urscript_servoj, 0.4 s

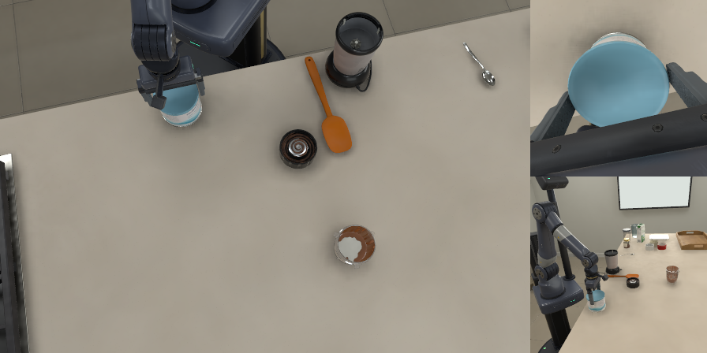R joints -30 21 109 0 50 -15, 358 175 977, 1 0 -100, 71 -71 0, 110. Torso joints 532. Camera 651 597 1943, -23 -14 -96, -53 85 0
servoj([-0.5285, 0.3685, 1.8937, -0.0007, 0.8701, -0.2587])
rq_move(0)
set_torso([0.532])

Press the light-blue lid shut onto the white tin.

servoj([-0.5298, 0.3095, 1.8640, -0.0006, 0.9592, -0.2573])
